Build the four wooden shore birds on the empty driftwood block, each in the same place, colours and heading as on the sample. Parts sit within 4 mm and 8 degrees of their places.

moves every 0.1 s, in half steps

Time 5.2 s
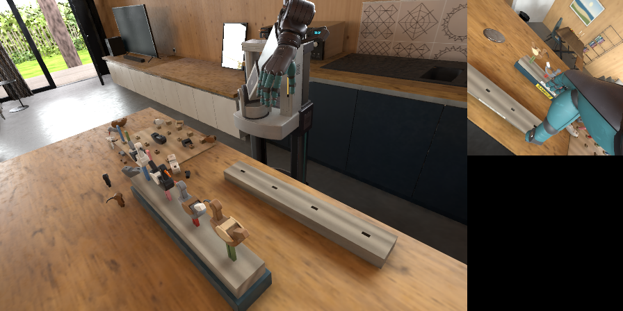C533 R526570430500600500434500425093t515490622i521603619m504605623r487605619l472601598e536534474

R496500500
R496496500
R498486500e502488498
R498476500e502476498
R496466500e500466500
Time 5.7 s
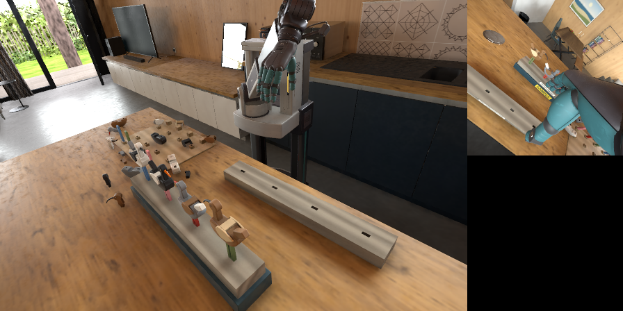C533 R526566430500600500434500425093t515490622i521603619m504605623r487605619l472601598e537531474

R496456500e500458498
R496450500e502452498
R496450500e502452498
R496454500e502456498
R496458500e502458500
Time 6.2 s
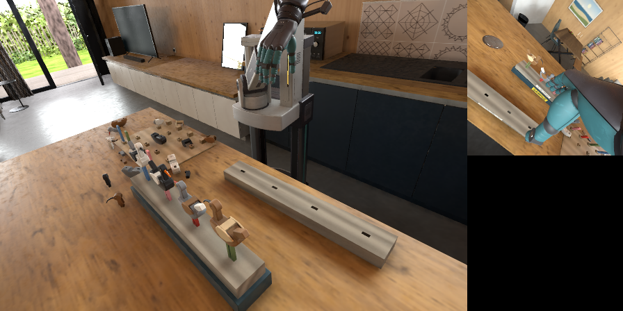C533 R526553430500600500434500425093t515490622i521603619m504605623r487605619l472601598e536518474

R496462500e502462500
R496464500e502464500
R496464500e502466498
R496464500e502466498
R498468500e502468498
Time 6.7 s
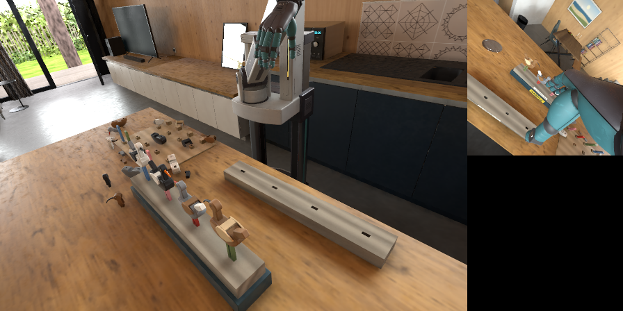C533 R526543430500600500434500425093t515490622i521603619m504605623r487605619l472601598e536508474

R498466500e502466498
R496460500e500460500
R496460500e500462498
R496466500e502466498
R496464500e500464500
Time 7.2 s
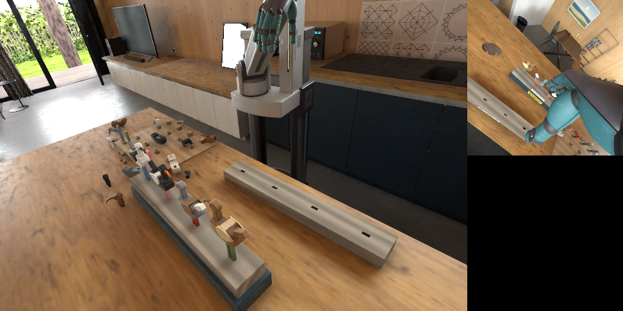C533 R526534430500600500434500425093t515490622i521603619m504605623r487605619l472601598e536498474

R496466500e502466498
R496466500e502466498
R496468500e502468498
R496478500
R496490500
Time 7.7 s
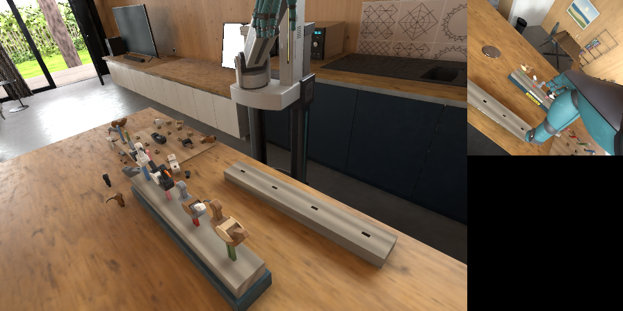C533 R526526430500600500434500425093t515490622i521603619m504605623r487605619l472601598e536489474

Re500498498
R496496500
hold
hold
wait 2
Ri501500500m501500500r500487503l500496502
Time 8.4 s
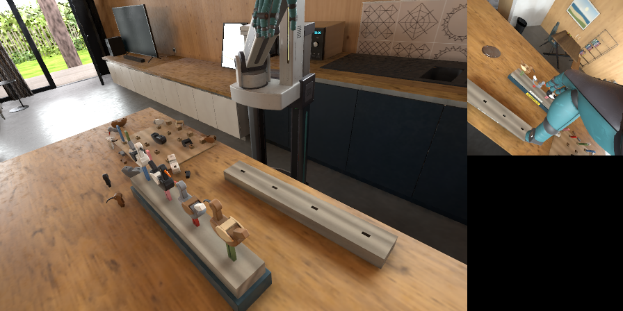C533 R526525430500600500434500425093t515490622i521603619m504605623r487605620l472601598e536489474

Ri502500500r500461499l501477507
Ri502500500m502500500r502436478l506450499
Rr503444462l509442479
Rr503467462l508456468
Rr501489477l505480475
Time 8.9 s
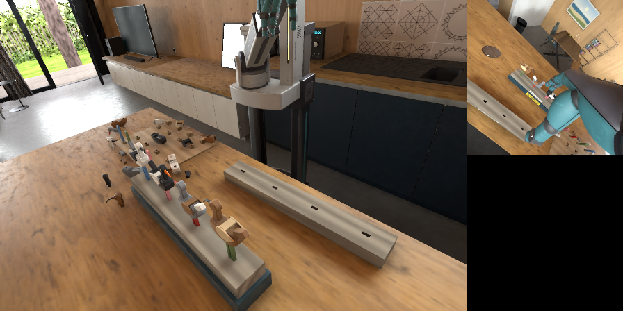C533 R526525430500600500434500425093t515490622i523603619m506605623r490535588l479539585e536489474

Rr501497491l502495490
R494500502t500501500i500499500m500499500r501499496l502499494
R480512507t500505500i500496501m500496500
R459526511502500502500t500508500i500493502m500492500
R439540518504502504500t500510500i500491503m500490500
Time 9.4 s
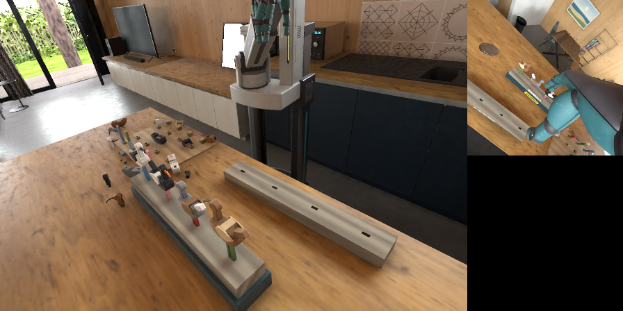C533 R520529432499600501434500425088t515496622i523598621m506599623r492531578l481533571e533492475

R424550523506502504500t500510500i500491503m500489500
R416556527506502506500t500511500i500491502m500489500
R414558526506502506500t500511500i500492501m500489500
R414560528506504506500t500509500i500491500m500489500
R414560526506504506500t500507500i500490500m500489500
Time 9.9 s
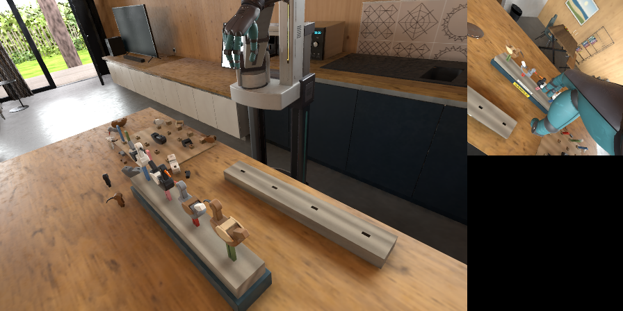C533 R498545439494600506432500426056t515512622i523584623m506582623r492531578l481533571e517506481

R414558526506502506500t500505500i500489500m500489500
R414558528506502506500t500505500i500489500m500489500
R414560528506502506500t500506500i500489500m500489500
R414560528506502506500t500507500i500495500m500495500
R414558526506502506500t500508500i500495500m500496500
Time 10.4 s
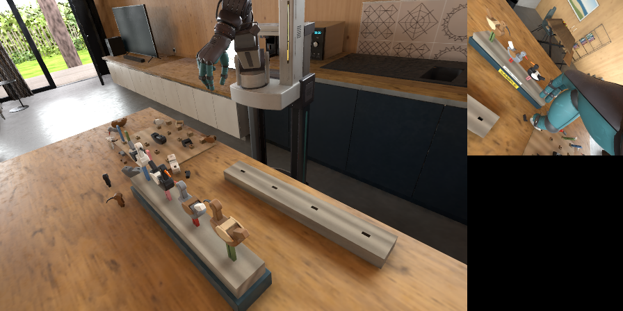C533 R474562447489599512431501428033t515521622i523569623m506567623r492531578l481533571e500521486

R414558526506502506500t500508500
R416558527506502506500t500504500
R414558528506504506500
R414560528506504506500t500506498i500496499m500497499r500500498l501499499
R416560529506502506500t500501500i500499500m501500500r500500499l501500500
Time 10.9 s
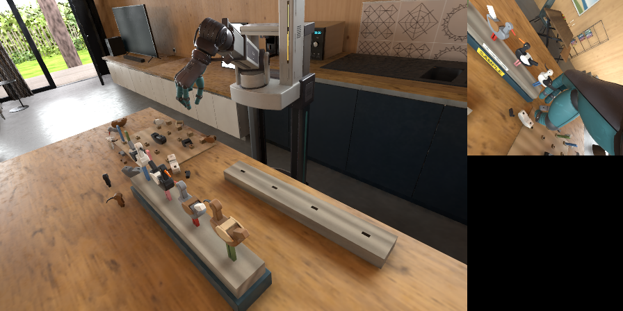C533 R451579455484597517429501429021t515529622i523565623m506564623r492532578l482532571e483536491

R414560528504502506500t500502500m500500499l501500500
R414558526504502506500i500502500m500502500
R416558527506502506500
R414560528506502506500
R414560528506502506500
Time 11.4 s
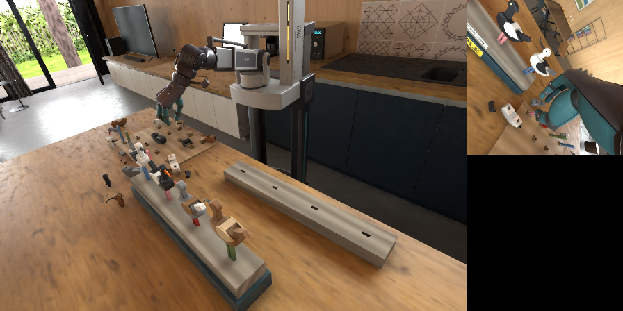C533 R428595463479595523428501431023t515529622i523566623m506566623r492532578l482532571e467551496

R414560528506502506500
R416560527506502506500
R416560527506502506500
R414558528506502506500
R418556527504502506500
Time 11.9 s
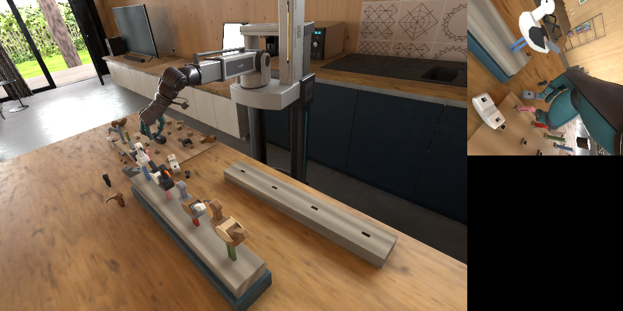C533 R407610470475593528427501432023t515529622i523566623m506566623r492532578l482532571e450565499

R424554523504502506500
R435546520504502504500
R457540513504502504500
R475536508
R490522501
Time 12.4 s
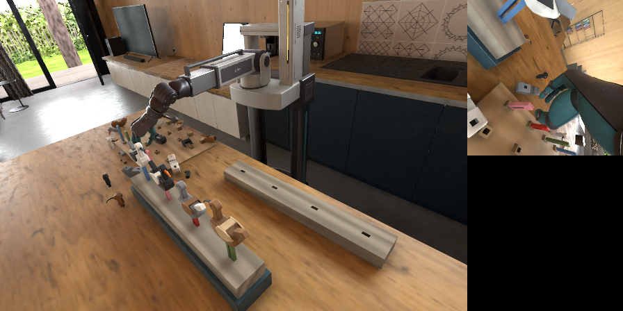C533 R393623475472591531426501433023t515529622i523566623m506566623r492532578l482532571e439576501

hold
R498500500
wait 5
R496500500
hold
hold
hold
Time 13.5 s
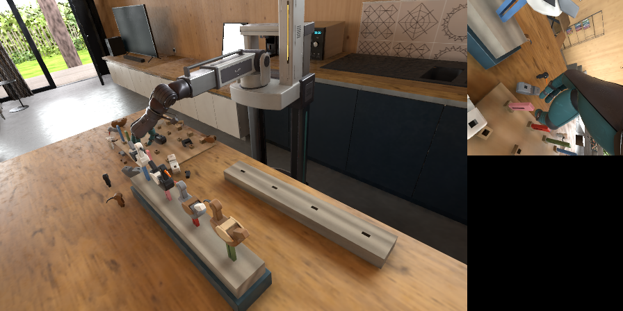C533 R392624475472591531426500433023t515529622i523566623m506566623r492532578l482532571e438577501

R500516502
R502534502
R502534502
R500526500
R498520500498500498500
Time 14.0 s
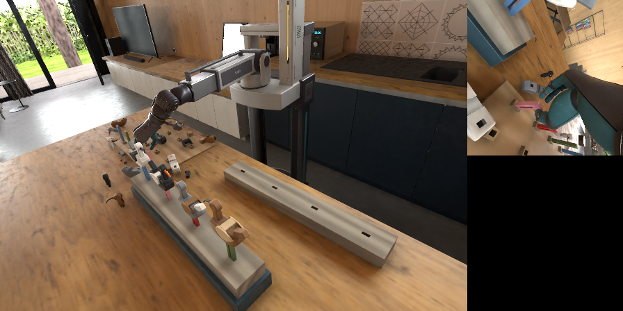C533 R393630475472591531426500433023t515529622i523566623m506566623r492532578l482532571e439583501

R498518500
R498512502
hold
R498500500
hold
Rt500502500i500501500m500499500
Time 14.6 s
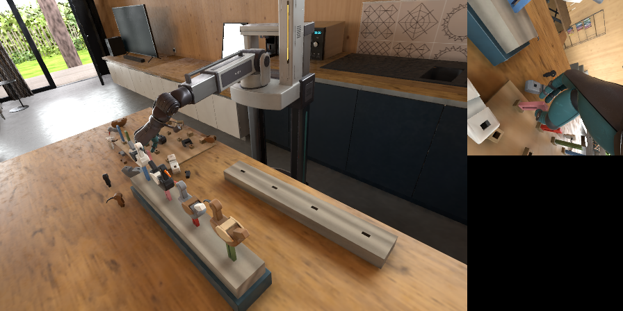C533 R393633475473591531426500433022t515529622i523566623m506566623r492532578l482532571e439585502

Rt500505500i500498500m500496500
hold
Rt499505500m500496500
Rt499504500i500497500m500496500
Rt500504500m500496500
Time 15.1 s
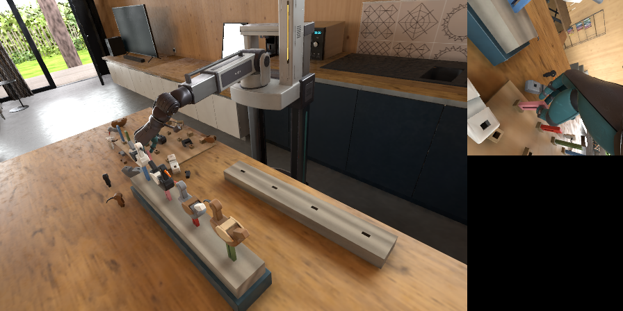C533 R393633475473591531426500433011t515536622i523563623m506560623r492532578l482532571e439585502

Rt500504500i500497500m500496500
Rt500504500i500497500m500496500
Rt500499500i500497500m500501500
Ri500496499
Ri500496499
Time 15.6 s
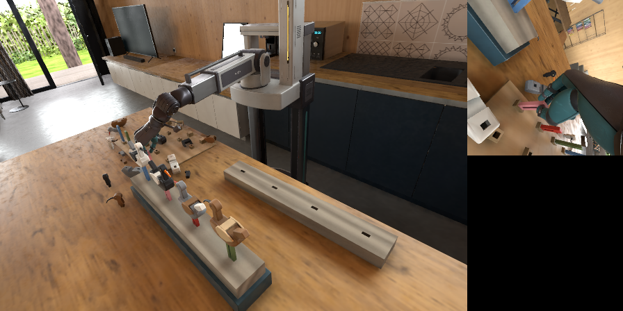C533 R393633475473591531426500433009t515536622i523559622m506560623r492532578l482532571e439585502

hold
Rt500502499i500505501
Rt501507498i500504501m500497499l501500499
Rt501511496i499500500m500495498r500499496l501499497
Rt501512495i499496499m500494497l502499496
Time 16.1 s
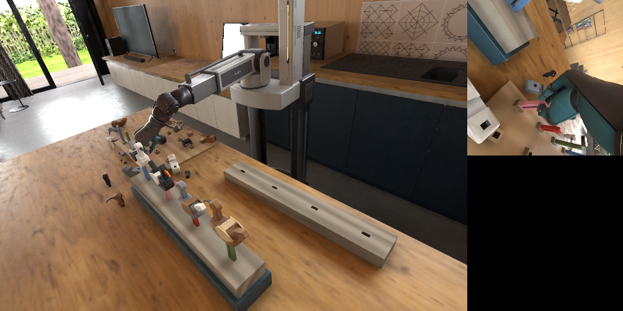C533 R393633475473591531426500433006t515539621i523560622m506560623r492531576l482532569e439585502

Rt501510496r500499496l502499496
Rm499493497r500499496l502499496
Rr500499496l501499496
Rr500499496l501499496
R498498500t501509497m500495498r500499496l501500496
R498490500t501507498i500498500r500499496l501500497
R498482500t501506498i500499500r500499496l501500498
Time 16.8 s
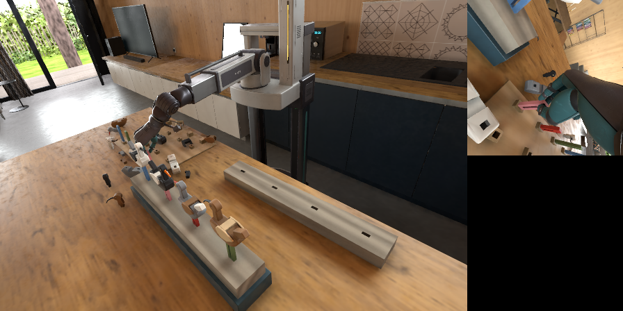C533 R393632475473591531426500433005t515539621i523560622m506559622r492529569l484530560e439584502

R498478502t500505498r500499496l500501498
R498476502i500499500m500496499r499500497
R498466500l500501500
R498462500
R498476500t500504499r500501499l501500502
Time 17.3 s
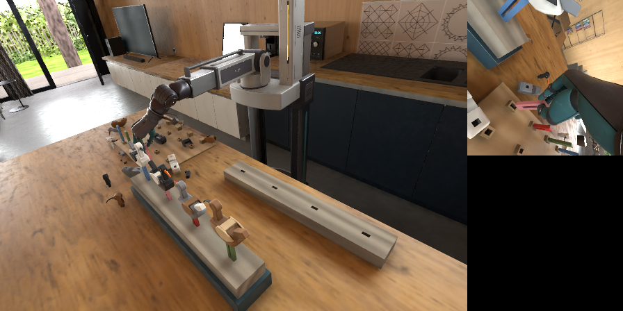C533 R393625475473591531426500433006t515539621i523560622m507559623r492529566l483531558e439577502

R498492500
Rr500501500l501500502
hold
R502500498l501500502
R521494489m499497499
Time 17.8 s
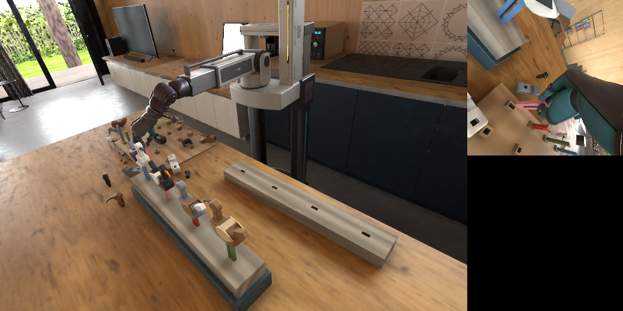C533 R393623475473591531426500433006t515539622i523560622m507559623r492530567l483531559e439576501

R541488481500498500500
R564484470
R579480463500498500500
R585482460
R589484458500498500500
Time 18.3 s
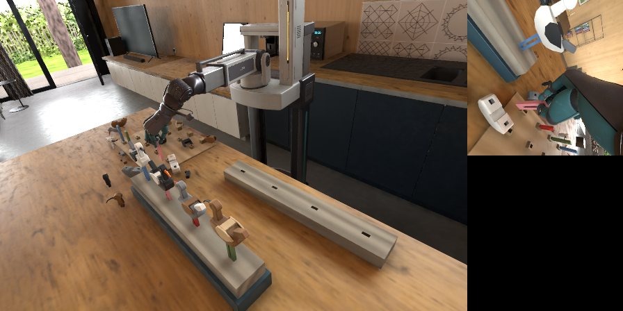C533 R411618467472591530427500432006t515539622i523560622m506559623r492530567l483531560e455573495

R591490458500496498500
R591496458
R591500456500498498500
R591500456
R591500458500498498500
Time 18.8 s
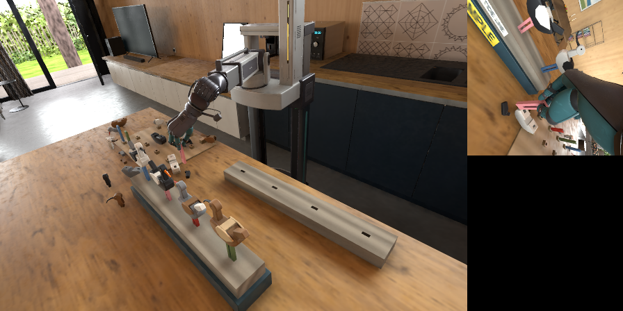C533 R437617455471591530428500431006t515539622i523560622m506559623r492530567l483531560e476572485

R591502458500496498500
R591502456t499505498m500496498r500500499l500500502
R591500456500498498500
R591500456
R589500458500498498500
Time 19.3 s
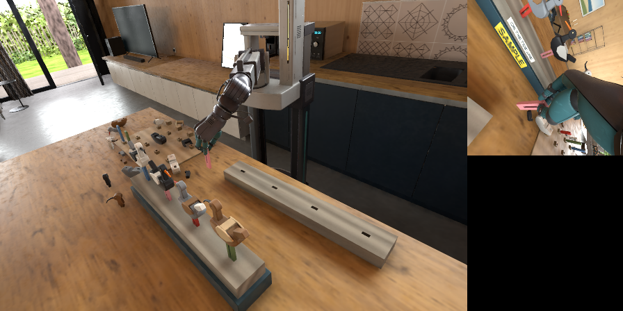C533 R463617443471591529430500429006t515539622i523560622m506558623r492530568l483531560e497571475

R591500458500496500500
R591500456
R591500456498498498500
R591500456
R589500458500496498500
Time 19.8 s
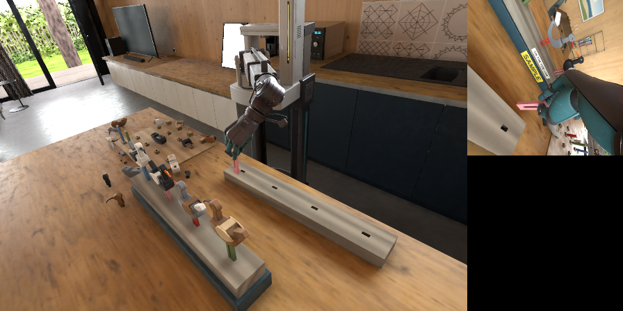C533 R489617430470591528431500427006t515539622i523560622m506558622r492530568l483531561e519571464

R591498458
R589498458
R583500459498498498500
R570504467
R554510473500498498500
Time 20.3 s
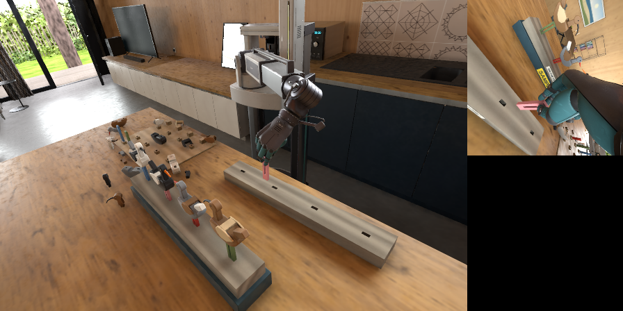C533 R513618419470591527433500426006t515539622i523560622m506558622r492530568l483531561e539571453

R527520486
R508528495
R498520500
hold
hold
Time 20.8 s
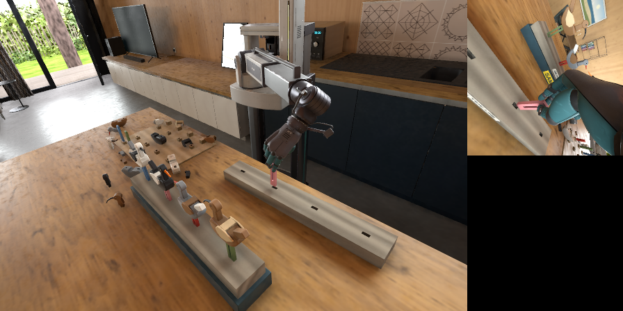C533 R517622417470591527433500425006t515539622i523560622m506558622r492530568l483531561e543575452

hold
hold
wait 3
R496502500498498498500
R498504500
R498506502498498498500
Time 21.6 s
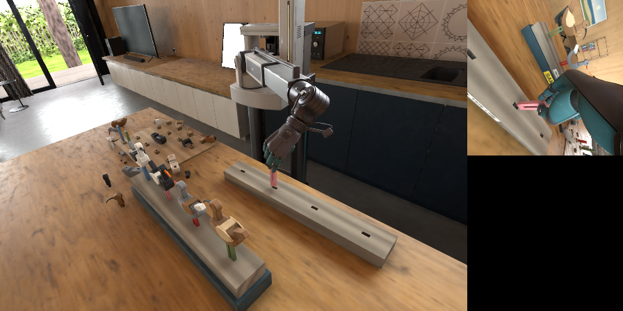C533 R517623417471592526434500425006t515539622i523560622m506558622r492530568l483531561e542576452

R498508500498498498500
hold
R498502500
Rt499505498m500497499
hold
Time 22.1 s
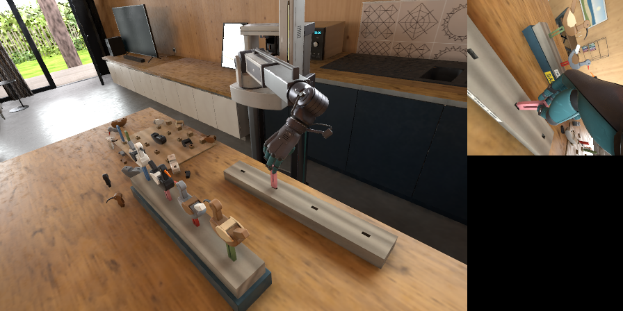C533 R518624417471592525435500424006t515539622i523560622m506559623r492530568l483531561e542577453

hold
R498500500500498498500
R498502500
R498504502
R498506500
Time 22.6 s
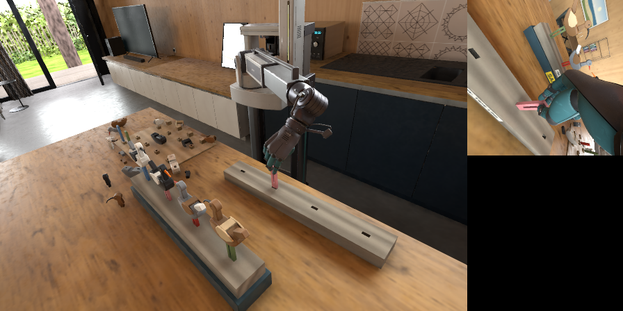C533 R518625418472593525435501424006t515539621i523560622m506559623r492530568l483531561e542577453

R498508500
R496508500
R496506500
hold
Rt501504499r499500500
Ri500498500
hold
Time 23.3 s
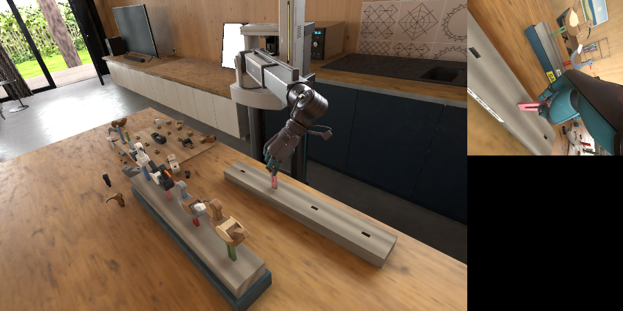C533 R518626417472593525435501424006t514539621i523560622m506559623r492530568l482531561e542578453

R498498502r500500499
R498494502
R498492500t501504499
R496492500t501503499i500499500r499500500l501501502
R496494500m500498499r500500501
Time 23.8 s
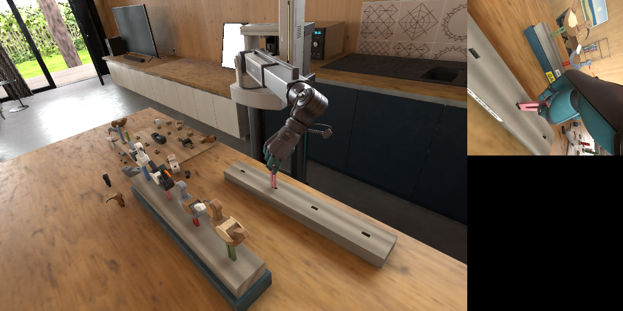C533 R518625418472593525435501424006t515539622i524560622m506558623r492530569l482531561e542577453

hold
Rl501500502
hold
hold
R498500500500496498500
R498500500500490496500
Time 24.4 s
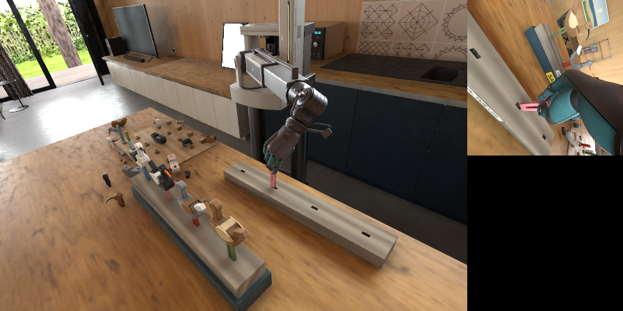C533 R518624418472593525437502422006t515539622i524560622m506558623r492530570l483531563e541577453

R498500500500486496500
R498500500500484496500
R500498500498484496500
R498498500498484496500
R498500500500488496500
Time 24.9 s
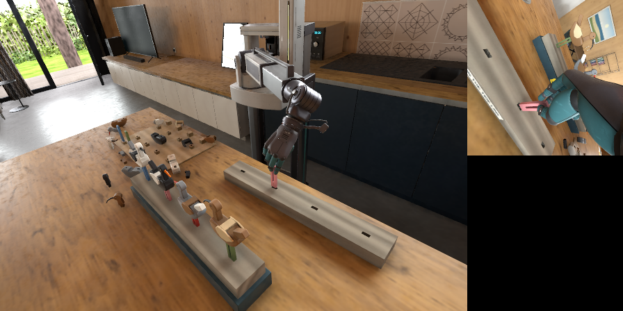C533 R518624417472594520449503414006t515539622i524560622m506558623r492530570l483531563e538576457

R498502500500492498500
hold
hold
hold
R496502502500498498500
R496504502
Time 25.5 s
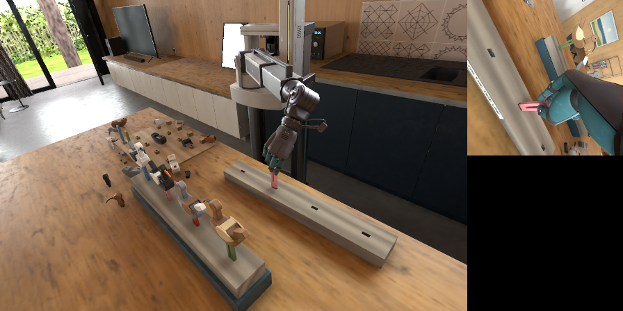C533 R518625417472594519452504412006t515539622i524560622m506558623r492530570l483531563e537576458

R496506500
R496508500
R498508500
R498506500
hold
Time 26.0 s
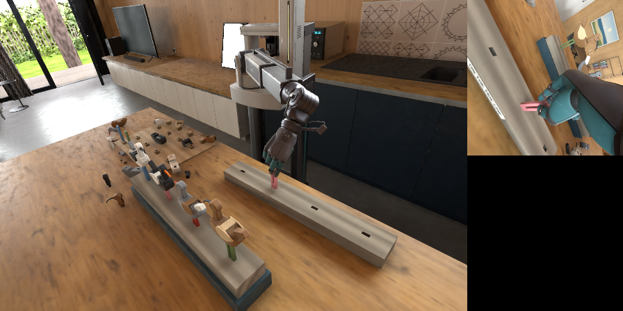C533 R518627417472594519452504412006t515539622i524560622m506558623r492530570l483531563e537578459

R496502502
hold
hold
R498502500
R498506500
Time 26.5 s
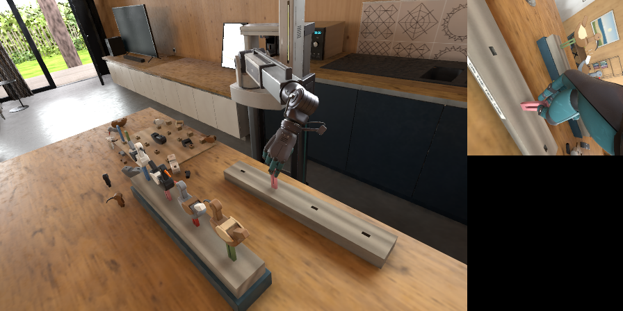C533 R518628418472594519452504412006t515539622i524560622m506558623r492530570l483531563e537578459

R498508500
R498508500
R496508500
R496508500
R498508500
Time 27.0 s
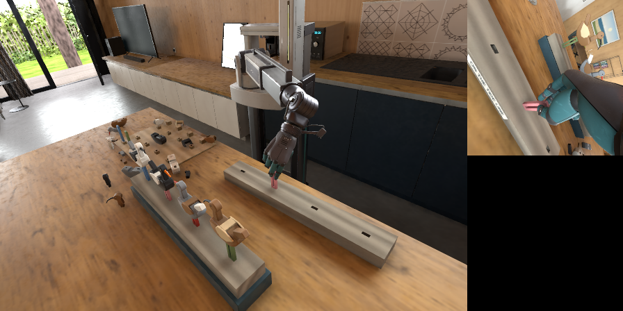C533 R518630417472594520452504412006t515539622i524560622m506558623r492530570l483531563e537580459

R498508500
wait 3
Rt501502500m500499500
Rt499500500i500499500m500499500r500500499l500500499
Rt500499500i500501500m500501500r500500499l500500499
Rr500500501l500500501
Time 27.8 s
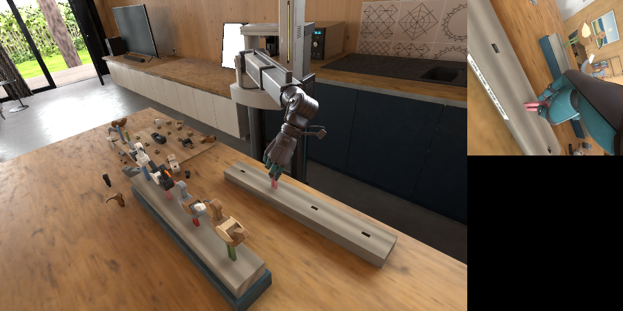C533 R518631417472594519452504412007t515538622i524560622m506559623r492530570l482531562e537581459

Rt500499500i500502501m500502500r500500501l500500501
Rt500498500
Rt500495500i500505501m500505500
Rt500493500i500505500m500505500r500501503l500501502
Rt500494500r499501503l500501504
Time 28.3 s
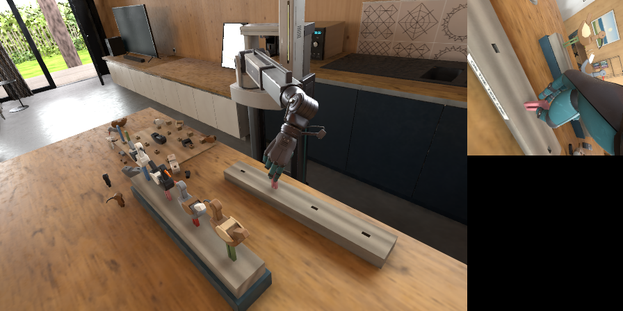C533 R518631417472594519452504412018t515532622i524566623m506565623r492530572l482531564e537581459

Rt500496500i500501500m500502500r499501505l500501506
Rl500501502
Rl500501502
R498494500r500500502l500501502
R498486500
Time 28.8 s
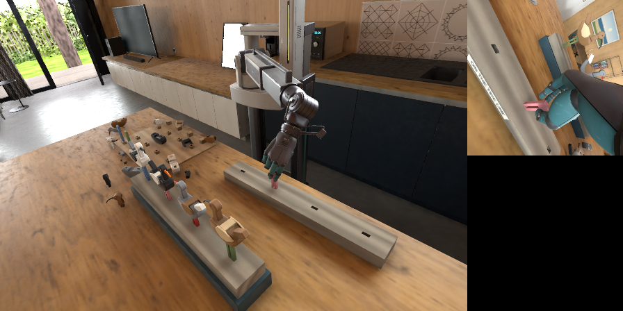C533 R518630417472594519452504412021t515530622i524566623m506566623r491531577l482532569e537581459

R498476500
R496470500
R486464507l500500501
R469460520
R446466534500502500500
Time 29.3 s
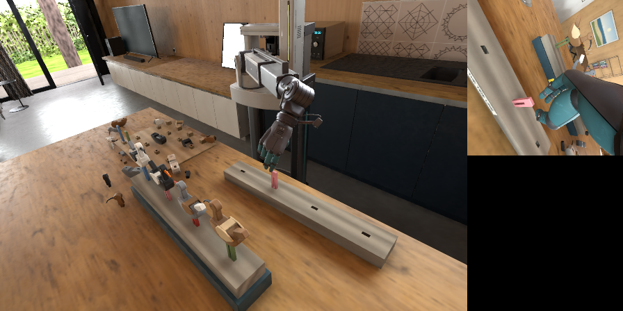C533 R514621420472594519452504412021t515530622i524566623m506566623r491531578l482532570e534573461

R425482549500504502500
R412494556500506502500l501500501
R410498558500506502500
R408496558500504502500
R406496560502504502500
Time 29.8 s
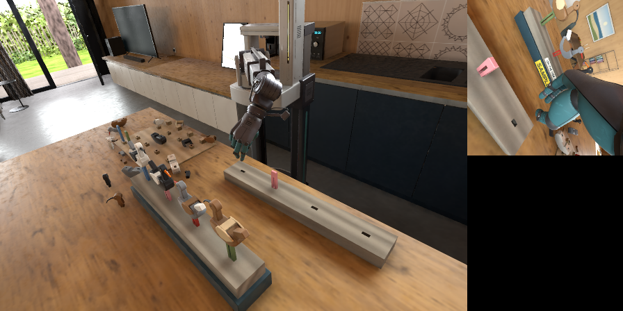C533 R493619434472594520449503414021t515530622i524566623m506566623r491531579l482532570e516572475

R406498560502506502500
R408498558500506502500
R408498558500506502500
R406498560502506502500
R408498558502504502500
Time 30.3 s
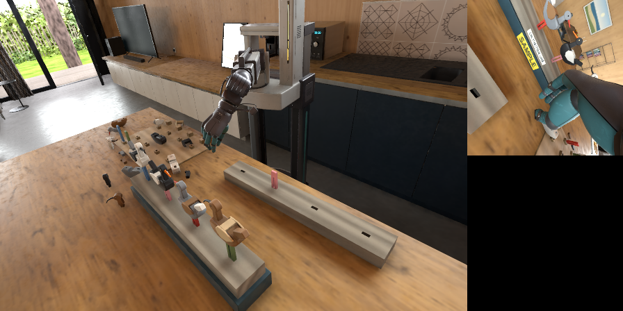C533 R465618452472593522444503417021t515530622i524566623m506566623r491531579l482532570e497572490

R410498558502504502500
R410498560500506502500
R408496558500506502500
R406496558502504502500
R408498560502504502500
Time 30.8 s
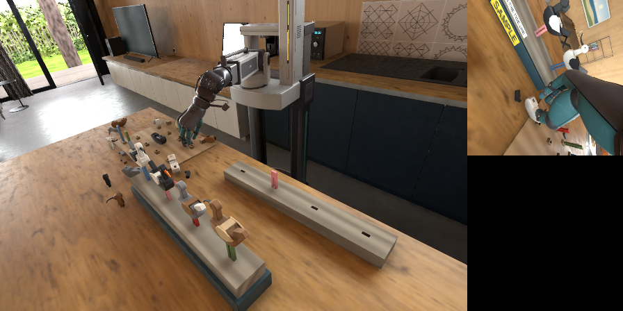C533 R440618469472593523441503419021t515530622i524566623m506566623r491531579l482532570e477571504

R410498560500506504500
R410496558500506504500
R408496558502506502500
R406498560
R408498558502504502500
